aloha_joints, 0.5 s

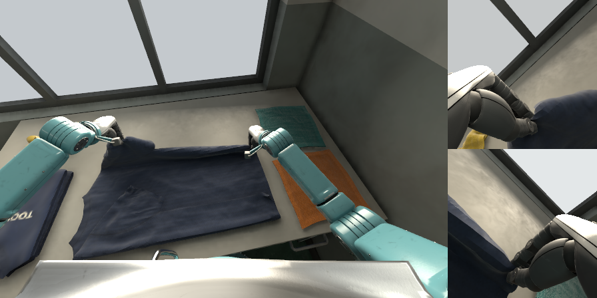R joints 28 14 -35 86 5 -56 27, 560 -117 804, 14 3 -99, 97 18 14, 1, tips 14 35 125, 21 49 125, 4 51 126. L joints 18 51 -20 109 23 -63 43, 515 373 897, 14 3 -99, -97 -19 -15, 0, tips 14 -36 125, 19 -50 125, 4 -48 125. Torso joints 338. Base. Head 0 55. Camera 130 0 1383, 57 0 -82, 0 -100 0
[0.319, 0.897, -0.346, 1.903, 0.406, -1.103, 0.756, 0.00, 0.014, -0.036, 0.125, 0.019, -0.050, 0.125, 0.004, -0.048, 0.125, 0.497, 0.247, -0.609, 1.505, 0.094, -0.971, 0.469, 0.01, 0.014, 0.035, 0.125, 0.021, 0.049, 0.125, 0.004, 0.051, 0.126, 0.338, 0.000, 0.000, 0.000, 0.001, 0.959]

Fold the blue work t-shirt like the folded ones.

[-0.057, 1.049, -0.179, 2.260, 0.271, -1.120, 0.997, 0.00, 0.017, -0.056, 0.118, 0.019, -0.036, 0.120, 0.004, -0.043, 0.122, 0.406, 0.288, -0.600, 1.639, 0.041, -0.963, 0.499, 0.00, 0.017, 0.056, 0.118, 0.020, 0.037, 0.120, 0.005, 0.044, 0.123, 0.338, 0.000, 0.000, 0.000, 0.003, 0.957]
